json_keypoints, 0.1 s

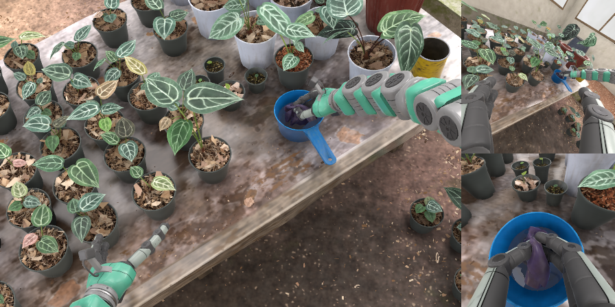R 943 -48 90, 60 41 -69, 57 -82 0, 0, tips 0 -8 146, 12 3 147, -12 4 146. L 601 488 370, 79 -48 -39, -33 -86 39, 126, tips 0 75 145, 12 -74 147, -12 -74 147. Camera 89 400 1355, 52 -14 -84, -36 -93 -7
{"right": {"points": [871.7, -97.5, 172.7, 937.6, -40.3, 89.8, 948.9, -56.7, 89.8], "thumb": [0.0, -8.3, 145.9], "index": [11.5, 3.0, 147.4], "middle": [-11.5, 4.2, 146.4]}, "left": {"points": [506.7, 545.5, 416.6, 577.1, 425.2, 399.0, 625.3, 550.6, 341.6], "thumb": [0.0, 75.2, 145.4], "index": [11.5, -74.1, 146.5], "middle": [-11.5, -74.1, 146.5]}}

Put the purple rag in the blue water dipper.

{"right": {"points": [871.6, -97.4, 172.7, 937.6, -40.2, 89.7, 949.0, -56.6, 89.8], "thumb": [0.0, -0.3, 140.9], "index": [11.5, -2.0, 143.4], "middle": [-11.5, 1.2, 143.4]}, "left": {"points": [506.7, 545.4, 416.6, 577.1, 425.1, 399.0, 625.4, 550.5, 341.6]}}
